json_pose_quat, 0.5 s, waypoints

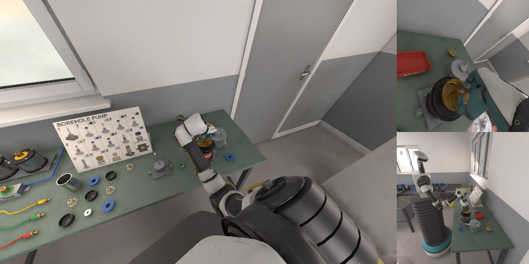R 437 -358 170, 0 0 -100, 38 -93 0, 10, tips 18 29 106, 18 65 108, 6 43 74, -10 40 66, -21 39 60. Base. Head -35 45. Camera 61 -50 716, 57 -40 -71, -57 -82 0
{"arm": {"position": [0.437, -0.358, 0.170], "rotation": [0.002, -0.981, -0.192, -0.001], "gripper": 0.010, "thumb": [0.018, 0.029, 0.106], "index": [0.018, 0.065, 0.108], "middle": [0.006, 0.043, 0.074], "ring": [-0.010, 0.040, 0.066], "little": [-0.021, 0.039, 0.060]}, "base": [0.000, 0.000, 0.000], "head": [-0.611, 0.786]}

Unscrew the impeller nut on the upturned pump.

{"arm": {"gripper": 0.000, "thumb": [0.017, 0.037, 0.106], "index": [0.018, 0.060, 0.107], "middle": [0.006, 0.044, 0.075], "little": [-0.022, 0.039, 0.060]}}
